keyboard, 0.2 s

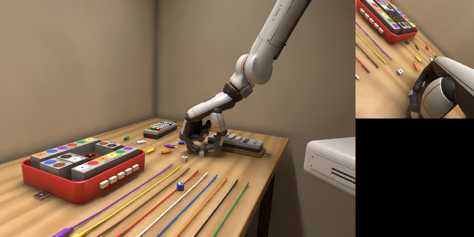R 82 272 769, 0 100 0, -97 0 25, 0, tips 24 50 155, 26 80 157, 9 62 105, -14 57 94, -30 56 85. Base. Camera 281, 1 21 98, 100 -3 0

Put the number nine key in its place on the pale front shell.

> r1
